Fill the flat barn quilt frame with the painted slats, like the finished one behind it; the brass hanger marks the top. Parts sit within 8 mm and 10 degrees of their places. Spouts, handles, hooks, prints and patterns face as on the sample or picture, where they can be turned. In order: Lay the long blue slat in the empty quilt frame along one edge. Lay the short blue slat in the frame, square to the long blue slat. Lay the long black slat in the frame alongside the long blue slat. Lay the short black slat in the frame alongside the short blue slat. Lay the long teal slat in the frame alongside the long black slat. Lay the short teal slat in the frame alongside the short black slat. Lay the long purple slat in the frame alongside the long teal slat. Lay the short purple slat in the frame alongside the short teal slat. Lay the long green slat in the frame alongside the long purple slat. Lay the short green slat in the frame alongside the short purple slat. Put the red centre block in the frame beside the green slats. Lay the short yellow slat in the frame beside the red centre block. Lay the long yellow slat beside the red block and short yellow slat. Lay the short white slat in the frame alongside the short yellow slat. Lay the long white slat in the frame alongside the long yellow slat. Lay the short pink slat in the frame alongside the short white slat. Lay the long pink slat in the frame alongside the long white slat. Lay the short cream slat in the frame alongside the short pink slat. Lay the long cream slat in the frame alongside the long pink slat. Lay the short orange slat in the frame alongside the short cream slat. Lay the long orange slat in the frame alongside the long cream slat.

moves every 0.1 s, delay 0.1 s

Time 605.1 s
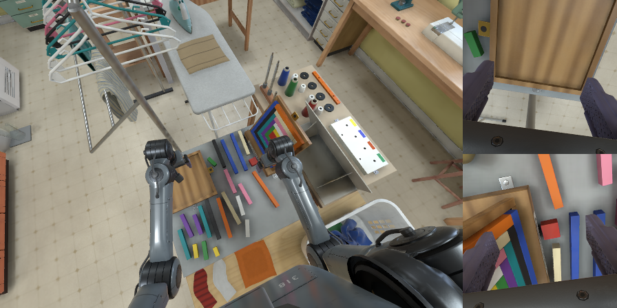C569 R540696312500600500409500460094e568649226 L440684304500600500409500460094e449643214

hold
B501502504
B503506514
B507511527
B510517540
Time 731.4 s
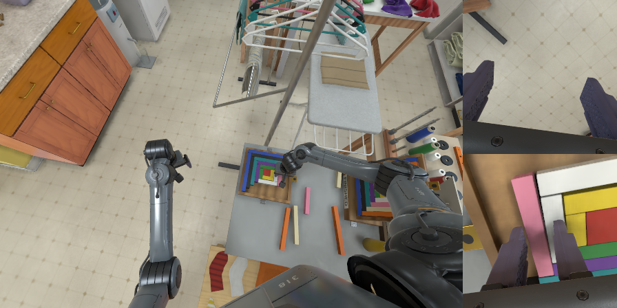C569 R565739313500600500401500517031e616624280 L442689304500600500409500458094e453647215

hold
hold
R501497500
R502493499
R506489494
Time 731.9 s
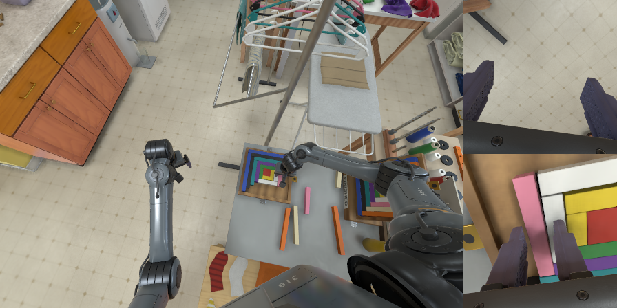C569 R565738313500600500401500517031e616623280 L442689304500600500409500458094e453647215

R513488487
R527490474e527479492
R539493463500501500500
R546496455
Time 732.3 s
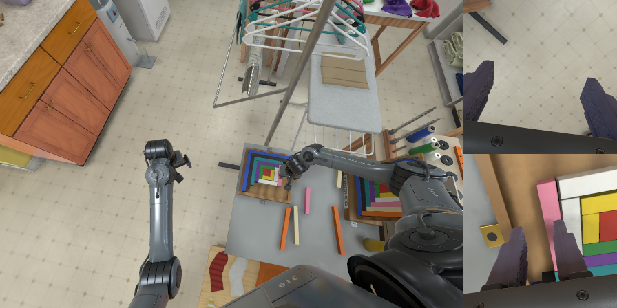C569 R571734307500600500401500517031e624617278 L442688304500600500409500458094e453647215

R547499453500501500500
R544501456
R539501463
R526501475
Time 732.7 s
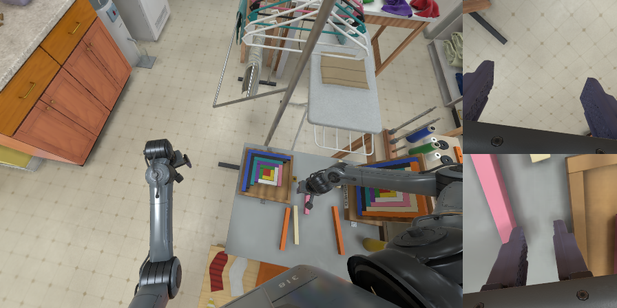C569 R592733287500600500402500518031e638604271 L442688304500600500409500458094e453647215

R513501488
R504501496
hold
hold
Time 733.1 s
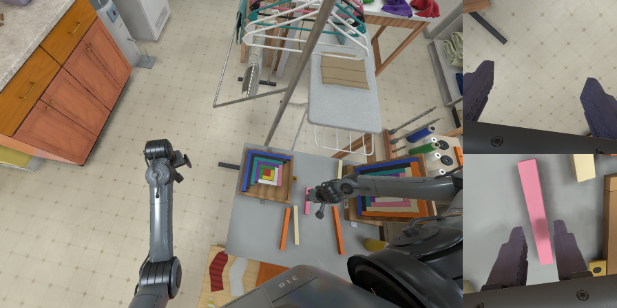C569 R600733280500600500402500518031e641599269 L442688304500600500409500458094e453647215

hold
hold
hold
R500507499
R499513499
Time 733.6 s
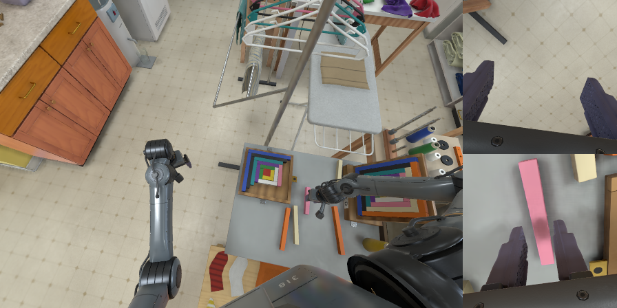C569 R600733280500600500402500518031e641600269 L442688304500600500409500458094e453647215

R499517499
R500517500500501500500
R500513500
R500508500500500500470
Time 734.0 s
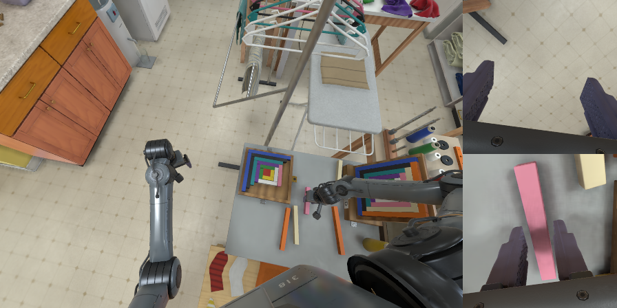C569 R600741280500600500402500519031e639605268 L442688304500600500409500458094e453647215

hold
hold
hold
hold
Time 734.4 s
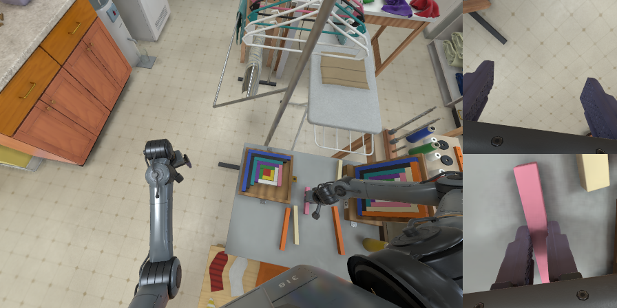C569 R599742280500600500402500519019e638607267 L442688304500600500409500458094e453647215

hold
R500499500
R500493500
R500486500
R500479501
R498476501500498500500
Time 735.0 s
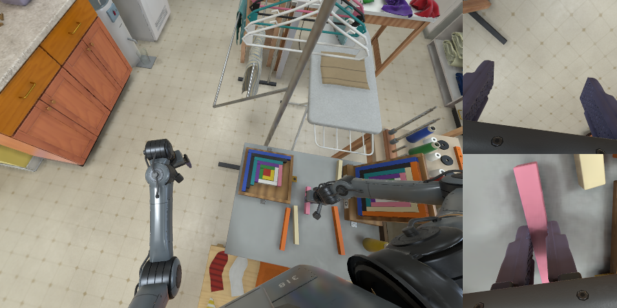C569 R599739280500600500402500519019e639605268 L442688304500600500409500458094e453647215

R492479503500493500500
R484486505500486500500
R473493510500476500500
R463498512499468500500e487517510
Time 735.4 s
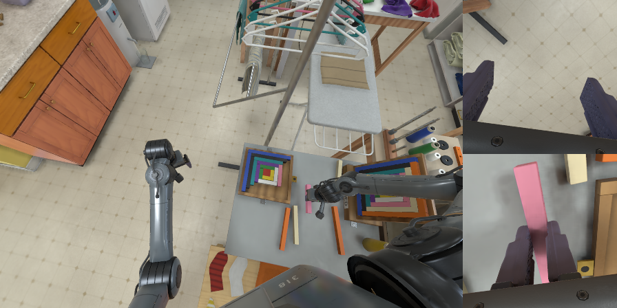C569 R596730281500600500400500507019e641599270 L442688304500600500409500458094e453647215

R456500515500461500500
R452501517500457500500
R451501516500456500500
R450500517500456500500
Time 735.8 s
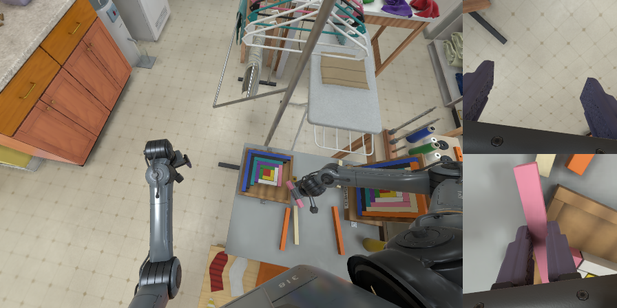C569 R578730287500600500412500452019e633609274 L442689304500600500409500458094e453647215

R452500516500457500500
R456502515500461500500
R465503512500468500500
R474504509500476500500e476509514
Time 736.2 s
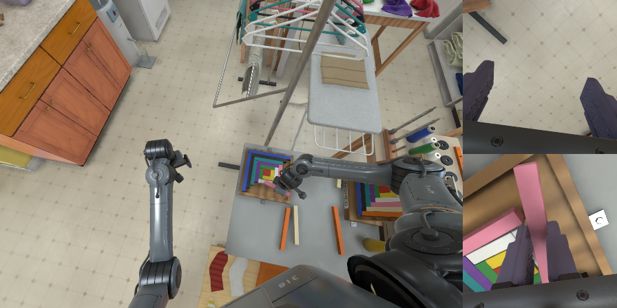C569 R556730294500600500459500409019e620619281 L442689304500600500409500458094e453647215

R485504505500486500500
R493502503500493500500
R498501500
hold
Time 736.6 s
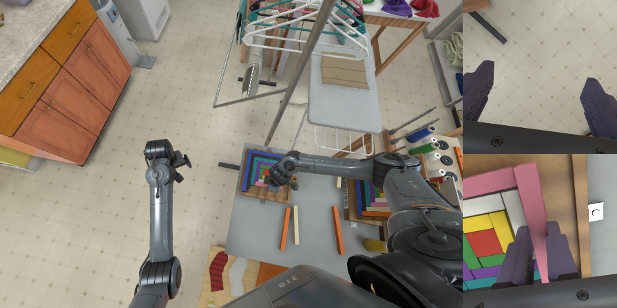C569 R549732296500600500483500402019e612622285 L442689304500600500409500458094e453647215

hold
hold
R500509500
R500518500
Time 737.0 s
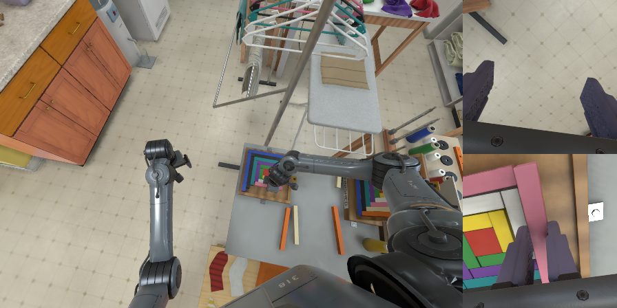C569 R548732297500600500483500401019e612622285 L442689304500600500409500458094e453647215

R500517499
R499511500
R498506503
R497503505500500500512
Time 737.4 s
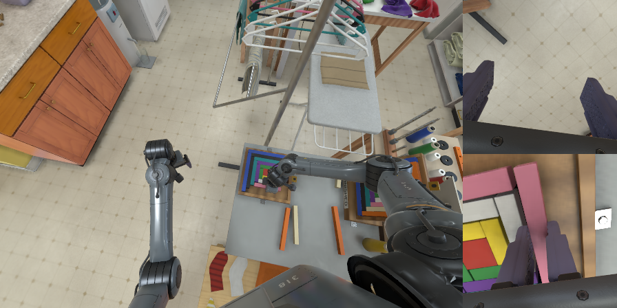C569 R548739297500600500483500401019e610625284 L442689304500600500409500458094e453647215

hold
R498500502
R498500502
hold
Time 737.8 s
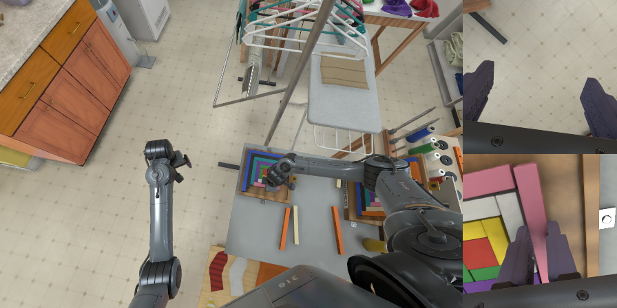C569 R548739297500600499483499401020e609626284 L442689304500600500409500458094e453647215

hold
hold
hold
R500496500
R501492500
